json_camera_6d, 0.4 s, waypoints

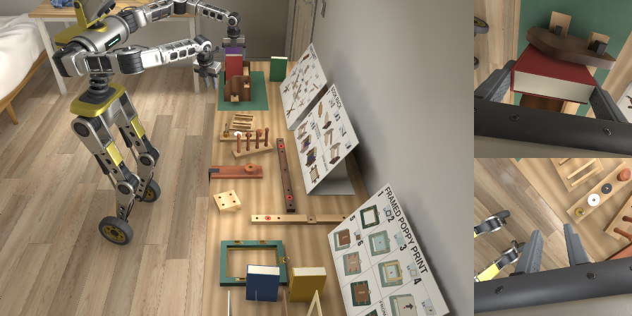R -112 -318 1617, 11 60 79, 89 30 -35, 30. L -17 -543 2018, 0 76 65, 100 -1 0, 94. Base. Camera 1068, 0 -76 -65
{"right": {"position": [-0.112, -0.318, 1.617], "rotation": [0.451, -0.743, 0.495, 0.885, 0.301, -0.355], "gripper": 0.030}, "left": {"position": [-0.017, -0.543, 2.018], "rotation": [-0.005, -0.648, 0.761, 1.000, -0.005, 0.002], "gripper": 0.094}, "base": [0.000, 0.000, 0.000]}

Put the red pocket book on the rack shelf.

{"right": {"position": [-0.112, -0.318, 1.617], "rotation": [0.451, -0.743, 0.495, 0.885, 0.301, -0.355], "gripper": 0.030}, "left": {"position": [-0.017, -0.535, 2.027], "rotation": [-0.005, -0.649, 0.761, 1.000, -0.006, 0.001], "gripper": 0.110}, "base": [0.000, 0.000, 0.000]}
